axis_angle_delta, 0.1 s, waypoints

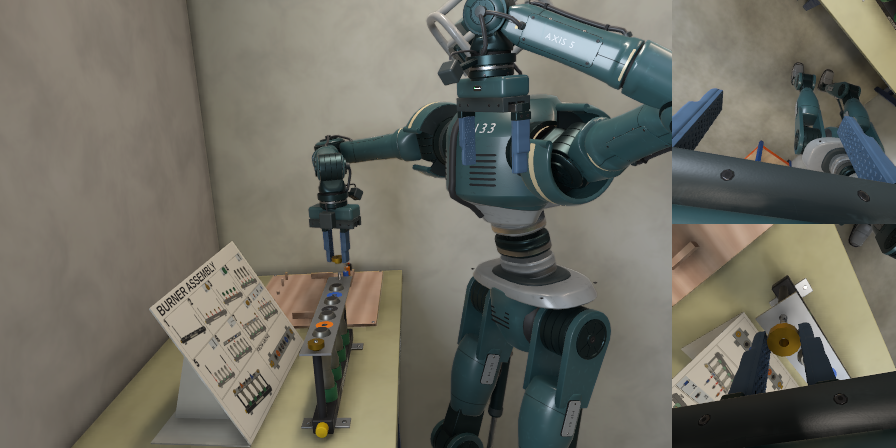R 344 -205 210, 0 0 -100, -64 77 0, 28. L 290 308 475, 1 0 -100, 0 -100 0, 110. Base. Camera 842 1045 615, -36 -90 -24, -92 39 -8

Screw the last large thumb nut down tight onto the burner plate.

right position: 0.0 -0.1 -3.0; rotation: -0.31 0.18 -0.93 0.3; gripper: 0.0
left position: 0.0 0.0 0.0; rotation: -0.63 0.78 -0.05 0.4
base: 0.0 0.0 0.0
